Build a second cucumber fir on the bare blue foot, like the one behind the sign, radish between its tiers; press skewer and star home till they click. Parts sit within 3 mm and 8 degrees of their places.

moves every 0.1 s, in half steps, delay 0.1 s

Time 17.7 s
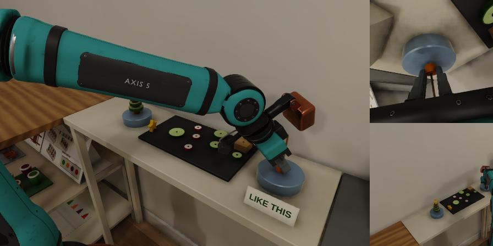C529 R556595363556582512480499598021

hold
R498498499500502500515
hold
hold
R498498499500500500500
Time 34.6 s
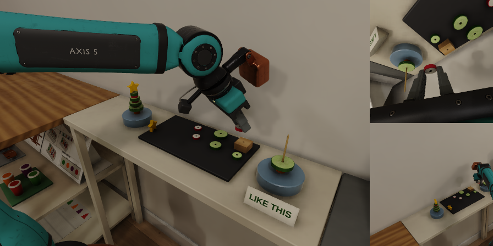C529 R538573374551584519467499594024

R590460444498528499500
R573472453499522498500
R560482462
R549496471
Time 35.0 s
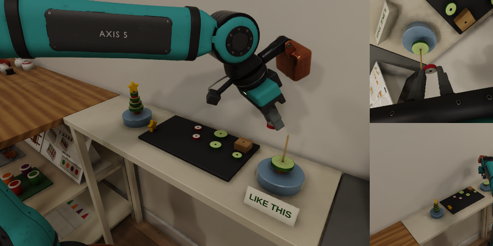C529 R551567366553584512479499598024

R539506476
R526508483
hold
hold
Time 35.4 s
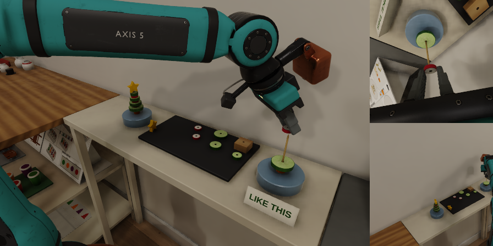C529 R557569363554584511480500598024

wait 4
R496496499
hold
hold
R496504499
R496512499
R496520499
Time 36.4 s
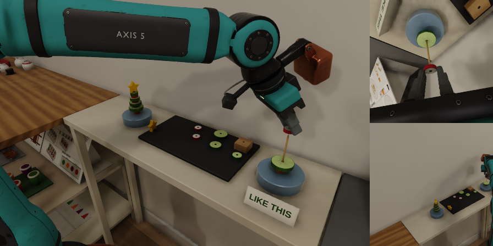C529 R557569363554584511480500598024

R496524499
R496540499
R498560499
R498576499
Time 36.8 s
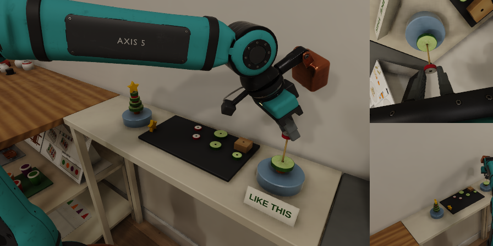C529 R557574363554584511480500598024

R498580499
R496568499
R496550499
R496528499
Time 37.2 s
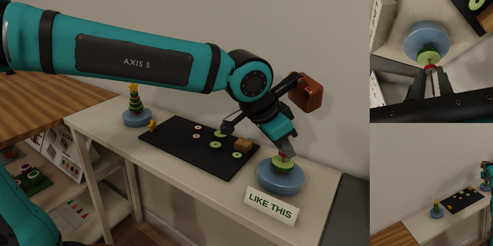C529 R557587363554583511480500598024

hold
hold
hold
hold
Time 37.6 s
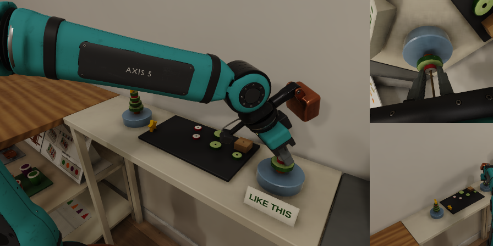C529 R557590363554583511480500598024

R496498499499500502516
hold
hold
hold
hold
